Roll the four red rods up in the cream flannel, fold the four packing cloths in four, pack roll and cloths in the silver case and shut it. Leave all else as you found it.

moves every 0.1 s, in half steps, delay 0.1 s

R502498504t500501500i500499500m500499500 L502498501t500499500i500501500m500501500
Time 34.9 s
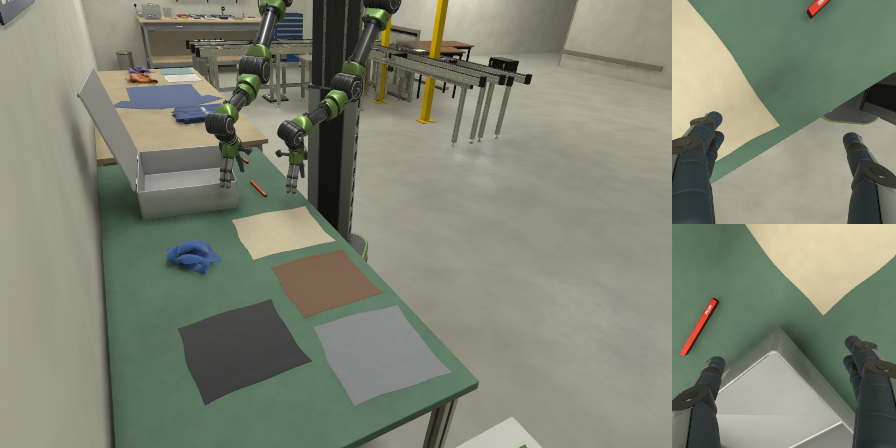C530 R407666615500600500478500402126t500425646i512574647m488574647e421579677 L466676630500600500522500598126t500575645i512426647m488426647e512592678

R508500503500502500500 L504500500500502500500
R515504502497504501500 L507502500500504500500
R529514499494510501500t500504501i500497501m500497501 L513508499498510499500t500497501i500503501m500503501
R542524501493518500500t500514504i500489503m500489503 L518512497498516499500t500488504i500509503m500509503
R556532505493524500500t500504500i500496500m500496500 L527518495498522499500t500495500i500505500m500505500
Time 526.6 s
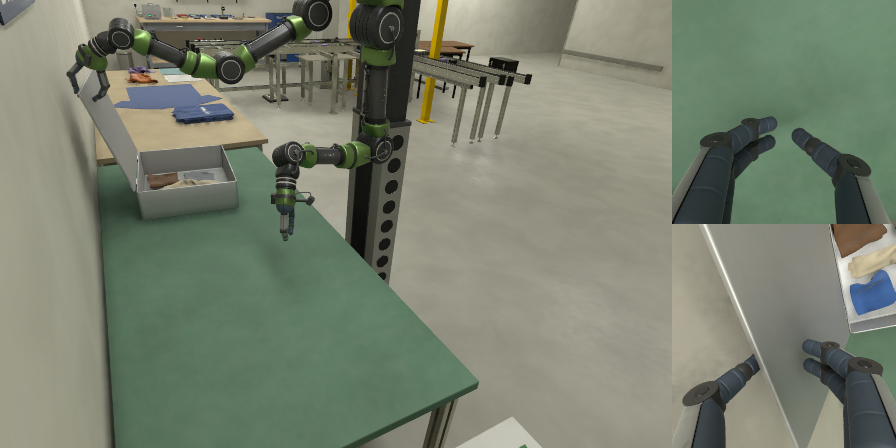C530 R296590600465593495593536512041t500470646i512528647m488528647e404573644 L468668520500600500497500400016t500517646i512484647m488484647e537621591

R522498509501502503500
R528492513500502504500t500501500i500499500m500499500
R534492514
R541488517500500504500t500504499i500497499m500497499
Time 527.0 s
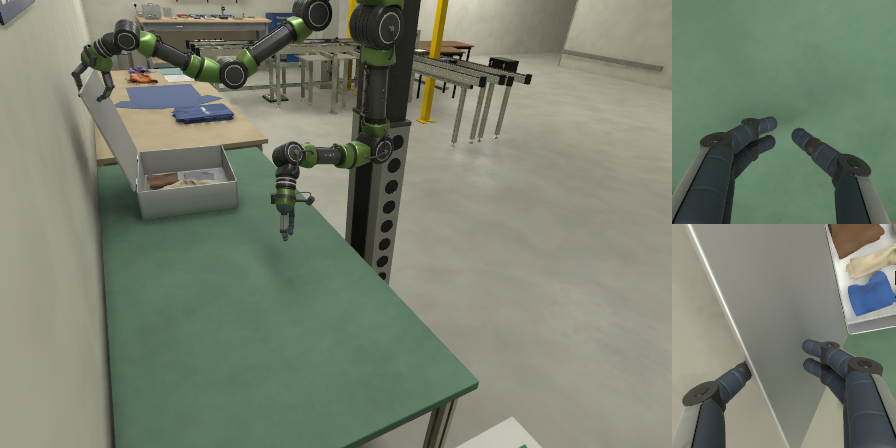C530 R299589602463593495592538512040t500471646i512528647m488528647e407578645 L468668520500600500497500400016t500517646i512484647m488484647e537621591

R551490520500500504500t500502500i500499500m500498500
R557488522500502507500t500503499i500497499m500498499
R562490525500502507500t500507498i500494499m500495499
R566492527499502509500t500513496i500490497m500491497
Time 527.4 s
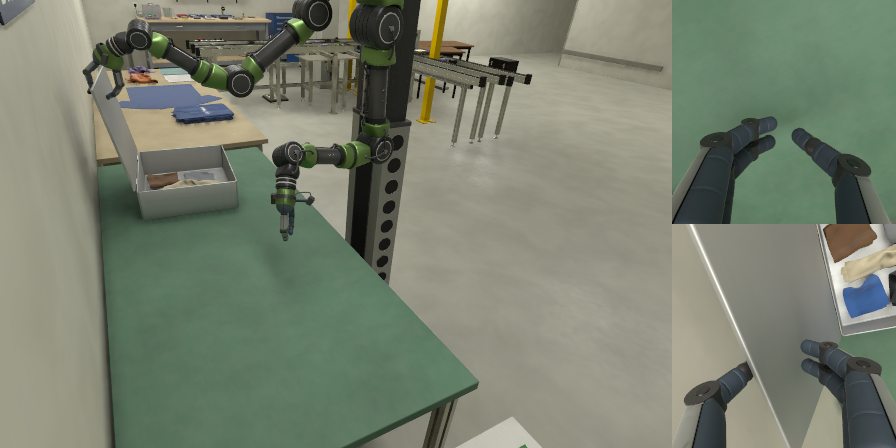C530 R308588605459591495591541511034t500474645i512525646m488525646e413586647 L468668520500600500497500400016t500517646i512484647m488484647e537621591

R567494528499502509500t500518494i500486496m500487496
R564496526t500509497i500493498m500493498
R556498524498502506500t500491503i500506502m500505502
R541498517500500504500t500487505m500507503
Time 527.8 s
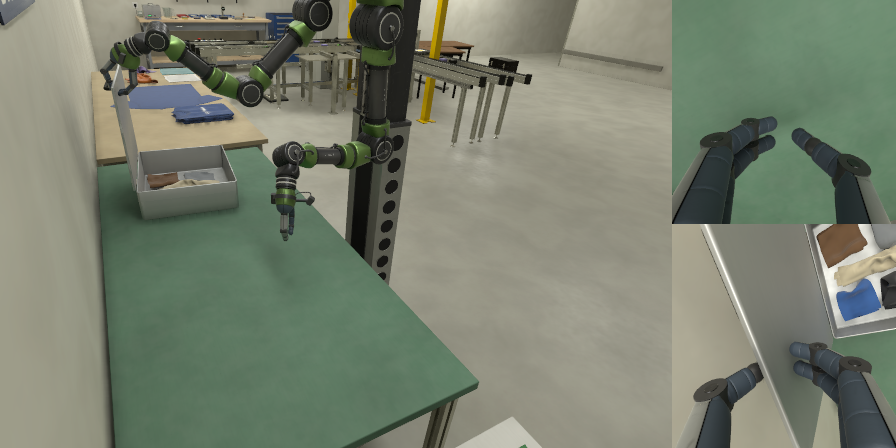C530 R318587609455589495589545510015t500485642i512516644m488518644e420595650 L468668520500600500497500400016t500517646i512484647m488484647e537621591

R525498509500500504500t500487505m500507503
R511498505t500496501m500503501
hold
Rt500502499
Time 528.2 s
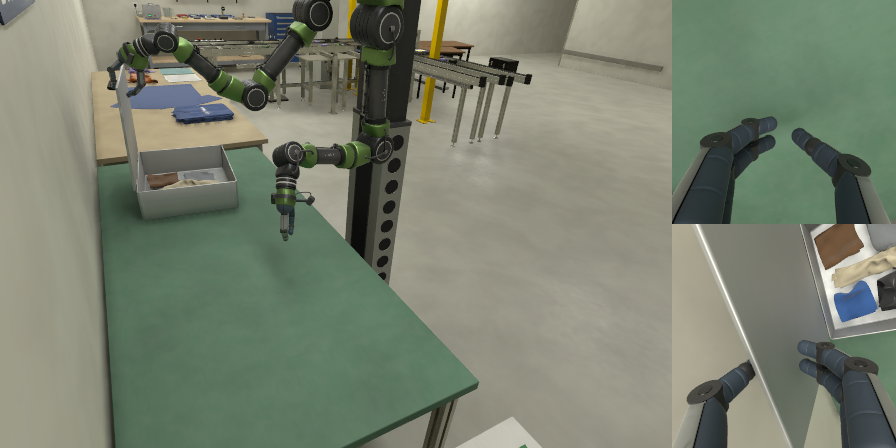C530 R321587611454588495588547510032t500475645i512523646m488524647e422597650 L468668520500600500497500400016t500517646i512484647m488484647e537621591

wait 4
R503500502
hold
hold
hold
R513498506
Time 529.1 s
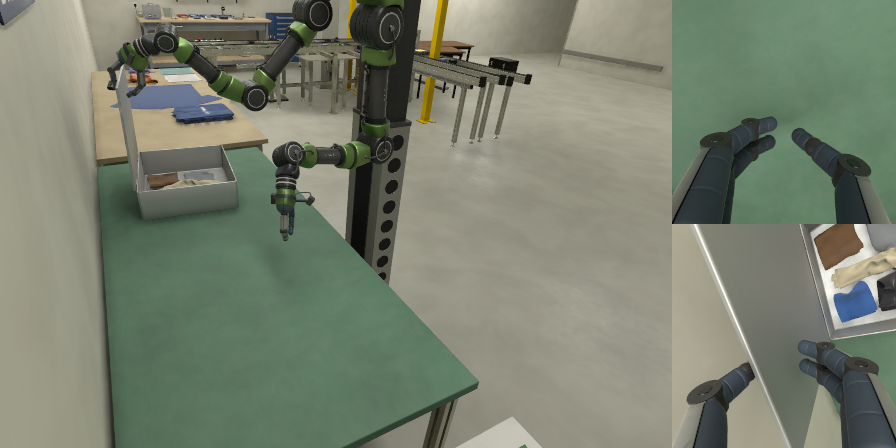C530 R321587611454588495588547510031t500475645i512523646m488524647e423597651 L468668520500600500497500400016t500517646i512484647m488484647e537621591

R526500512501500503500t500505499i500497499m500496499
R543502518498500506500t500512496i500491498m500491497
R556506524499502509500t500515495i500489497m500488497
R569510529498502511500t500519492i500484495m500484495
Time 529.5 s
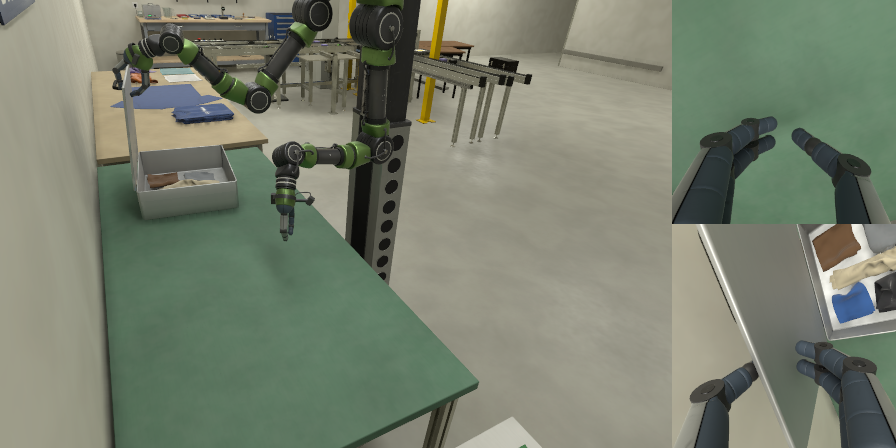C530 R326588613451587494587549509015t500485642i512517645m488517644e427601653 L468668520500600500497500400016t500517646i512484647m488484647e537621591

R577514532500502512500t500514495
R583518533499502513500t500506498i500495499m500491498
R587522534499502513500t500503500i500501502m500493499
R589528535499502513500t500499501i500503502m500496500
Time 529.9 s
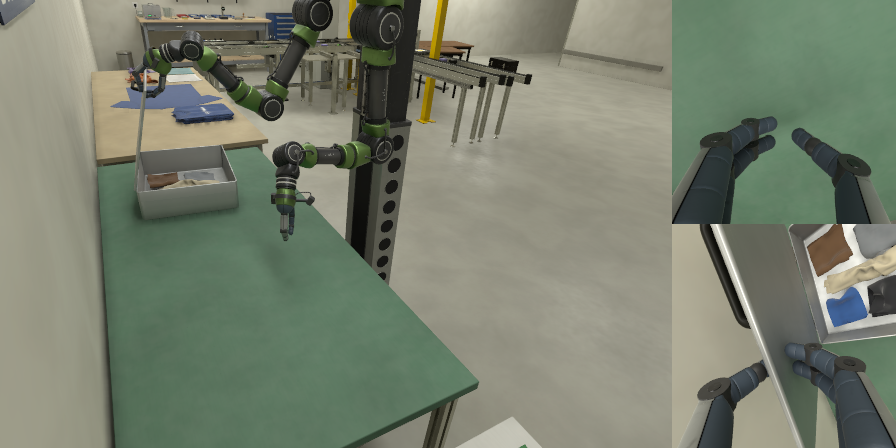C530 R339591618445583494583555508006t500489642i512510643m488516645e440610658 L468668520500600500497500400016t500517646i512484647m488484647e537621591

R588532537499504513500t500498502i500504502m500498500
R586538536500504514500t500498502
R583542533499502516500t500498502m500498500
R581546532499502516500t500498501i500502501m500499500
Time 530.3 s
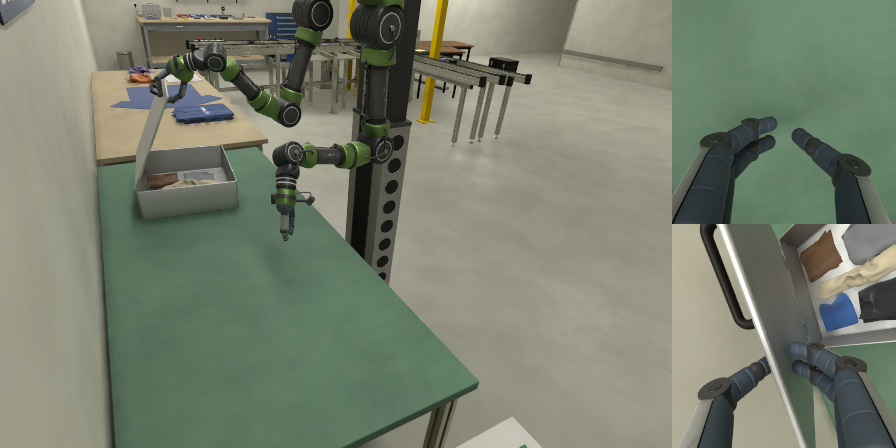C530 R353597624438578495578562507010t500486644i512513645m488515646e456618667 L468668520500600500497500400016t500517646i512484647m488484647e537621591

R580548531498502515500t500494502i500506502m500504501
R575552531499502513500t500494501m500505501
R570554528499502513500
R566556527499502513500
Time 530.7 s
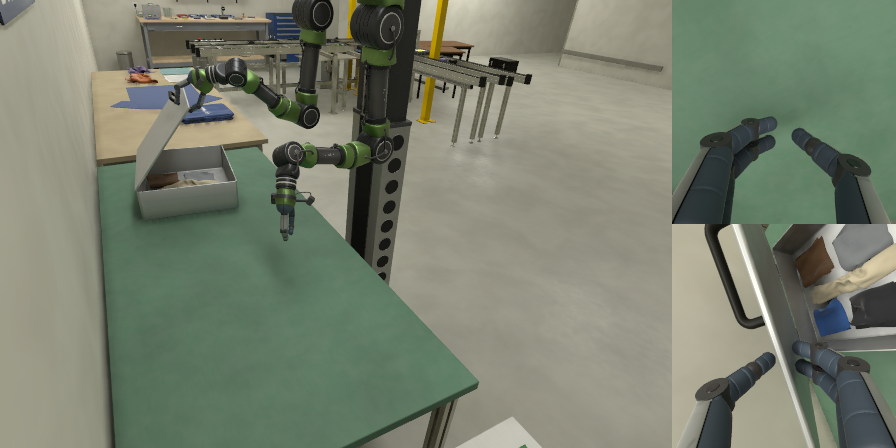C530 R366605629432573495573569505021t500481645i512518647m488521647e474621680 L468668520500600500497500400016t500517646i512484647m488484647e537621591

R562558525499502513500
R559558523499502513500
R554558522500502514500m500498500
R551560520500500514500m500497499
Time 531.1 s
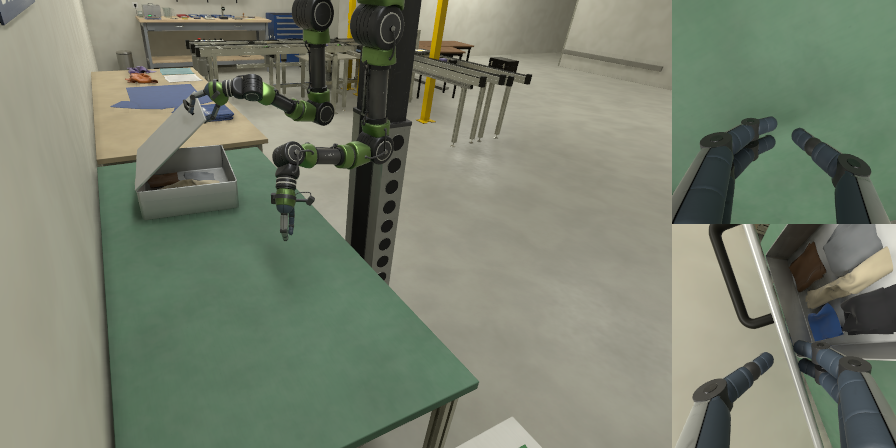C530 R375615633426567495567574504023t500480645i512519647m488523647e487620692 L468668520500600500497500400016t500517646i512484647m488484647e536621591

R549562519500500512500m500496499
R548564518500500512500m500495499
R545564519500502512500m500495499
R543566518500502512500m500494499
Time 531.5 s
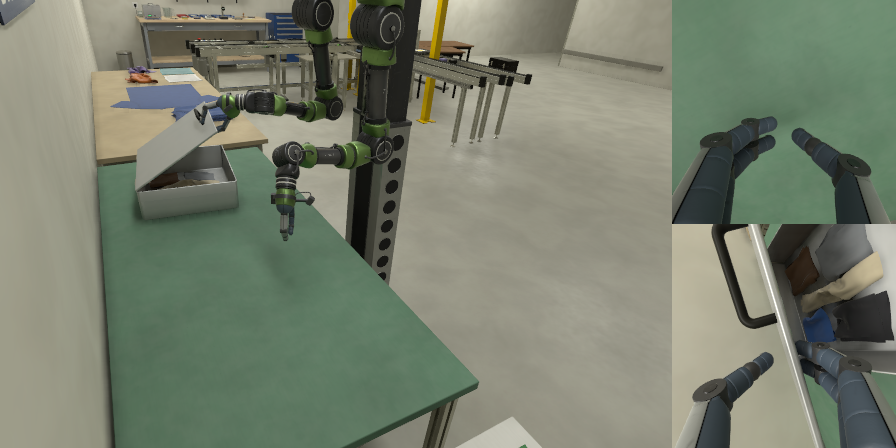C530 R383625636421562496561579504023t500480645i512519647m488521647e495617702 L468668520500600500497500400016t500517646i512484647m488484647e536621591

R540568516498502511500
R535566515499502509500m500494498
R532564513499502509500
R530564512499502509500
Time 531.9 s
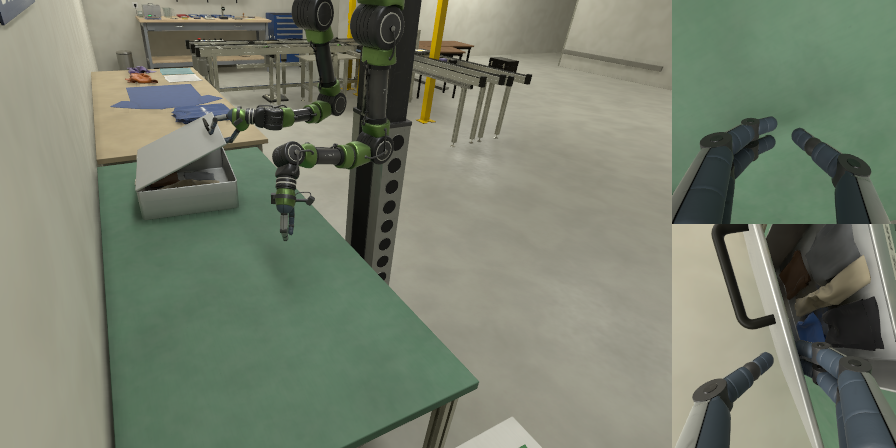C530 R388637638418557497557582503022t500480645i512519647m488519647e497615709 L468668520500600500497500400016t500517646i512484647m488484647e536621591

R527564510
R525564509500500507500
R521560508500500507500
R519556507500502507500
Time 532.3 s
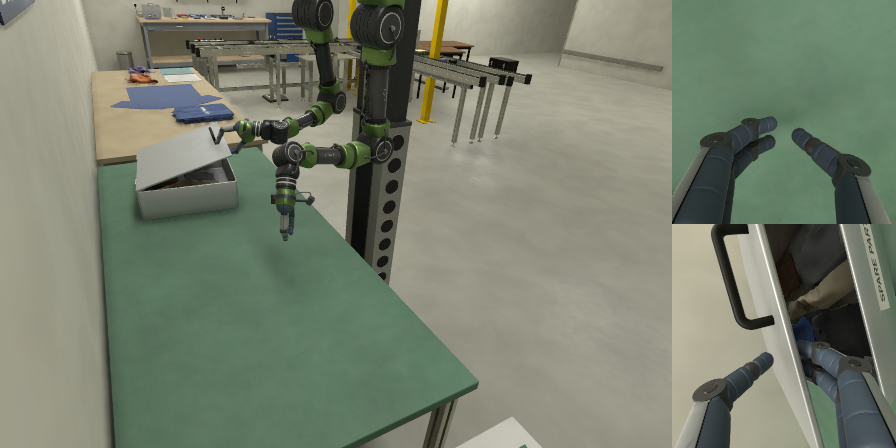C530 R392647640415553497553585502022t500480645i512519647m488519647e497614711 L468668520500600500497500400016t500517646i512484647m488484647e536621591

R516552505498502506500
R513546506
R510542504500500504500
R508534503m500497499
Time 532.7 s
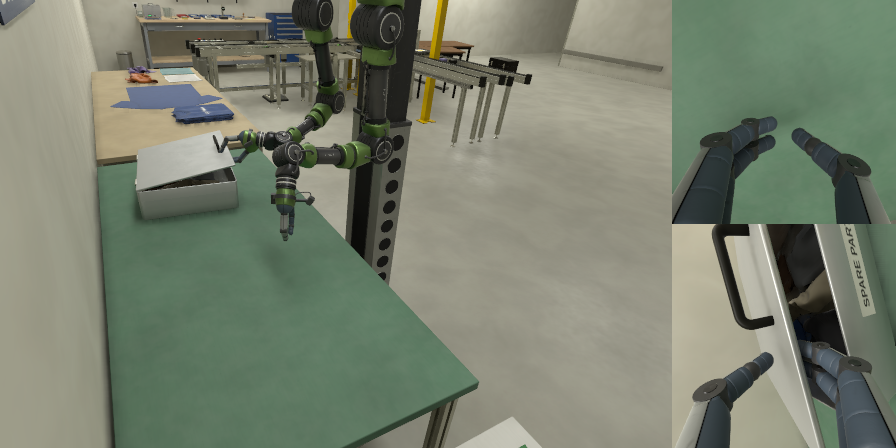C530 R394656641414550497550586502022t500480645i512519647m488519647e495615711 L468668520500600500497500400016t500517646i512484647m488484647e536621591

R508526503501500503500
R505516503
hold
hold
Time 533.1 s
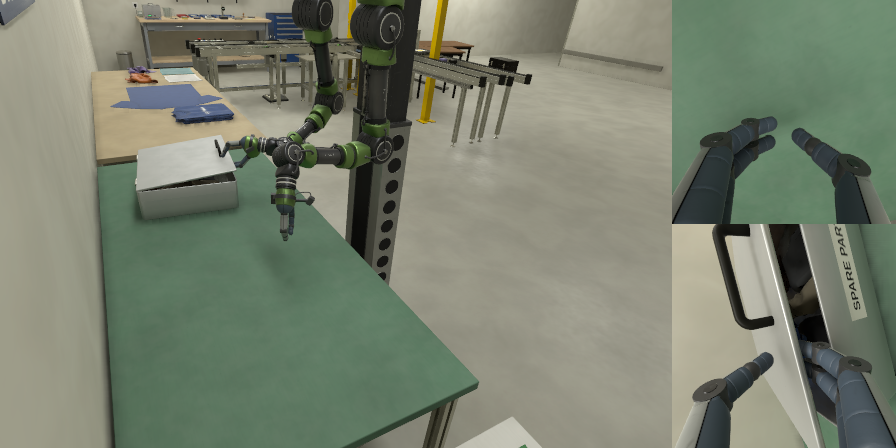C530 R395659641413549497549587502022t500480645i512519647m488519647e494615711 L468668520500600500497500400016t500517646i512484647m488484647e536621591

hold
R502502501
R503506502
R508510503
R513512506
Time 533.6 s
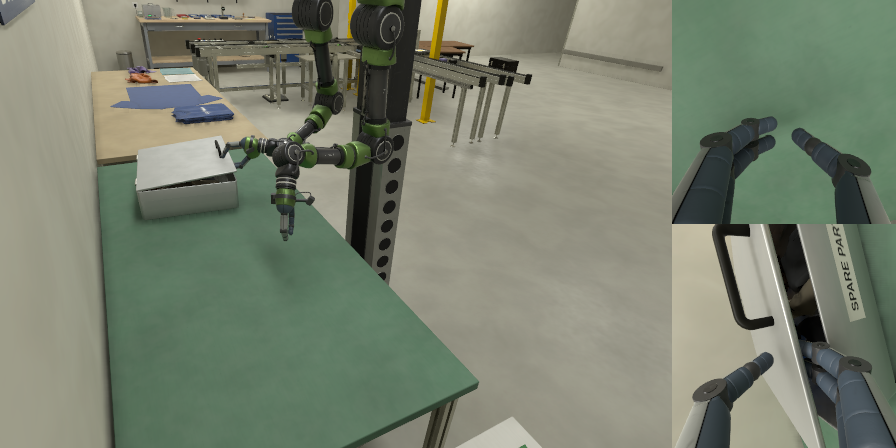C530 R395660641413549497549587502022t500480645i512519647m488519647e494615710 L468668520500600500497500400016t500517646i512484647m488484647e536621591

R517514506
R521512508
R522510509
R522508509
